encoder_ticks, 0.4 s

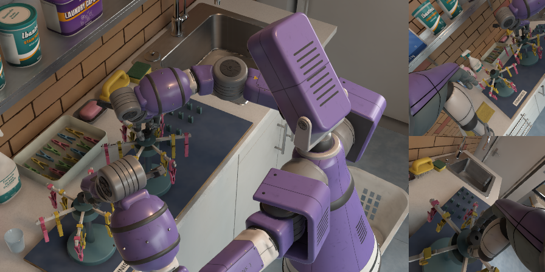R joints 107 -3 -101 52 80 -115 140, 529 -42 225, 1 0 -100, -2 -100 0, 24, tips 15 27 124, 23 66 125, 6 65 125, -10 43 56. L joints 91 82 -29 101 102 -105 1, 328 399 449, 0 0 -100, -92 39 0, 90, tips 15 6 124, 23 -99 125, 6 -99 125, -10 -40 66. Torso joints 533. Base. Camera -263 1072 1477, 35 -65 -68, -88 -48 1
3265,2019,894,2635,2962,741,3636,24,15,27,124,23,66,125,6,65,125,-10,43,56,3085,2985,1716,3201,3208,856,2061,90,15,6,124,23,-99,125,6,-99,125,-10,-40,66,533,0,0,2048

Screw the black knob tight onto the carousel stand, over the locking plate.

3266,2021,893,2637,2958,746,3618,26,15,25,124,23,67,125,6,66,125,-10,43,56,3085,2984,1715,3200,3207,855,2061,90,15,6,124,24,-99,126,6,-100,126,-10,-41,66,533,0,0,2048
